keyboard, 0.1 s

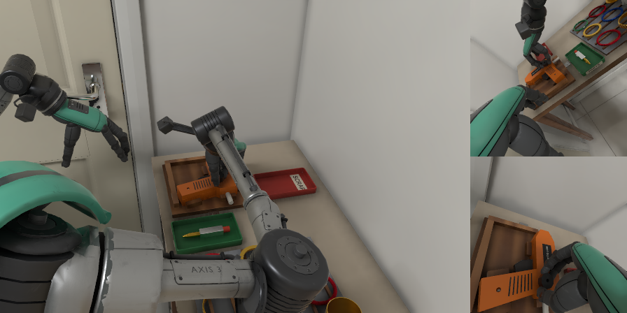R -18 601 757, 0 100 -3, 23 3 97, 18, tips 16 30 124, 24 64 125, 6 63 125, -10 43 56, -22 42 51. L -277 530 718, 0 100 0, -97 0 -25, 96, tips 15 12 123, 21 -106 124, 4 -106 125, -13 -107 122, -28 -104 102. Base. Camera 659, 2 58 81, 100 -3 0

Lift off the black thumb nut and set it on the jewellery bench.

R> a1 w1 q8 x15
